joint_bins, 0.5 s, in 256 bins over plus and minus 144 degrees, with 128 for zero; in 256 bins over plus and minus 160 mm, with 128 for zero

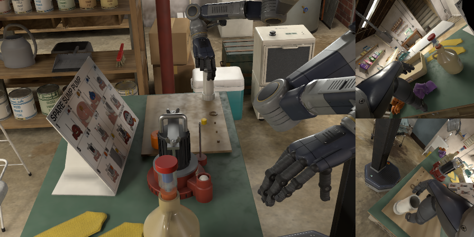R joints 90 56 -76 57 85 -103 -124, 301 -502 119, 0 0 -100, -1 100 0, 59, tips 15 10 124, 23 84 126, 6 84 126, -10 40 66, -21 39 60. L joints -3 51 79 120 0 -114 -80, 389 426 312, 26 8 -96, -96 1 -26, 96, tips 15 12 123, 21 -106 124, 4 -106 125, -13 -107 122, -28 -104 102. Torso joints 730. Base. Camera 670 916 789, -14 -85 -51, -98 19 -5

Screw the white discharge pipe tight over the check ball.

128 128 128 128 128 128 128 128 128 133 128 128 125 128 128 124 128 128 128 128 128 128 128 128 128 128 128 128 128 128 255 128 128 128 128 128 128 128 128 128 128 128 128 128 128 128 128 128 128 128
